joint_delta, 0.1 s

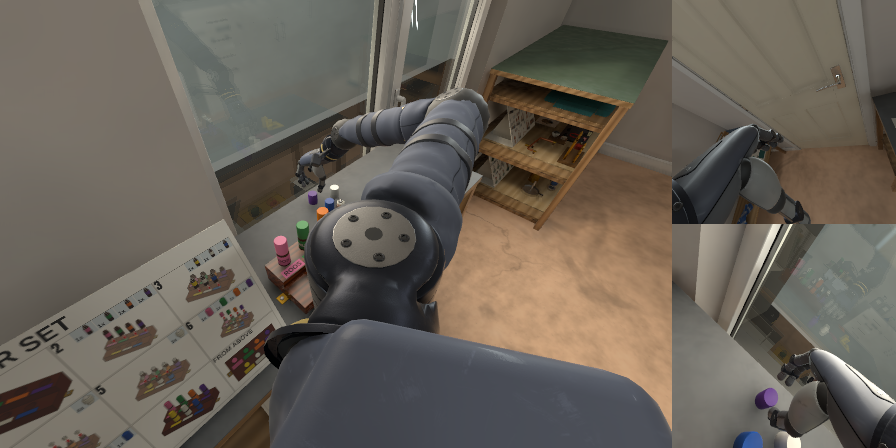R joints 87 109 -117 75 121 -27 -32, 295 -745 67, 1 0 -100, 94 -35 1, 39, tips 16 19 124, 24 74 125, 6 73 125, -10 40 66, -21 39 60. L joints 104 67 -53 113 88 -108 43, 440 320 475, 0 0 -100, -100 0 0, 96, tips 15 12 123, 21 -106 124, 4 -106 125, -13 -107 122, -28 -104 102. Torso joints 710. Base. Head -77 46. Camera 68 -79 623, 16 -68 -72, -97 -22 0

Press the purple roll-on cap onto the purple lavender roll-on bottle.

R505497488498506506494498t499502500i500498500m500499500r500500500l500500500 E500500
